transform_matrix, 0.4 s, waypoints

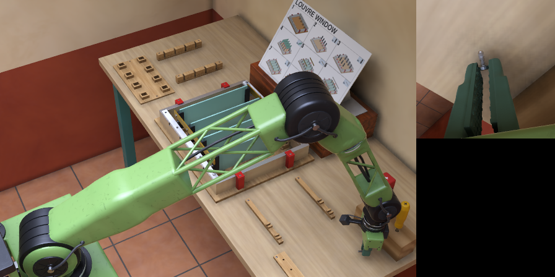R 888 -278 5, 0 0 -100, 58 81 0, 10. Base. Camera -57 -949 1493, 37 62 -69, 86 -52 -1
matrix: -0.814 0.581 0.001 0.888 0.581 0.814 0.001 -0.278 0.000 0.001 -1.000 0.005; gripper: 0.010
base: 0.000 0.000 0.000

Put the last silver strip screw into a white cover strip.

matrix: -0.795 0.606 -0.027 0.882 0.606 0.796 -0.003 -0.268 0.020 -0.019 -1.000 0.100; gripper: 0.000
